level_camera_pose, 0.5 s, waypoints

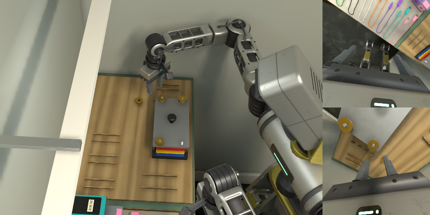R 21 1163 1080, 1 100 0, -69 1 -73, 41. L 164 1028 487, 0 100 0, -31 0 95, 110. Base. Camera 2103, 3 76 65, 100 -4 0
R505791520501600500431501427041 L541757372500600500469500595110 B500500500

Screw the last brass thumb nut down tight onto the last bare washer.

R493798524500600500462500407041
